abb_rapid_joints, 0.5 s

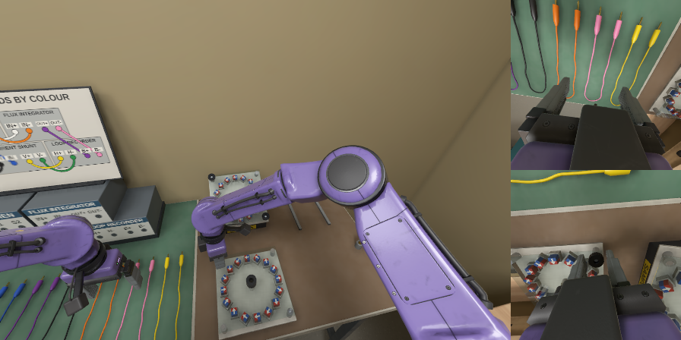R joints 115 -1 48 87 -39 -63 -12, 472 30 53, 0 0 -100, 99 11 0, 39. L joints 157 39 9 126 -42 -57 54, 410 280 122, 0 0 -100, 0 -100 0, 94. Torso joints 786. Base. Camera 135 -17 654, 77 -16 -62, -20 -98 0
T_ROB_R: MoveAbsJ [114.8,-0.8,48.4,87.3,-39.4,-63.1,-12.0], vmax, fine, tool0;
T_ROB_R: g_MoveTo 38.7;
T_ROB_L: MoveAbsJ [156.5,38.7,9.4,125.6,-42.3,-56.7,53.8], vmax, fine, tool0;
T_ROB_L: g_MoveTo 94.0;
Set_torso [785.7];
Set_base [0.0,0.0,0.0];

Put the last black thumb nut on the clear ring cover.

T_ROB_R: MoveAbsJ [121.1,1.4,51.3,89.2,-33.4,-68.8,-11.6], vmax, fine, tool0;
T_ROB_L: MoveAbsJ [156.6,38.7,9.4,125.7,-42.4,-56.7,53.8], vmax, fine, tool0;
Set_base [0.1,0.0,0.0];
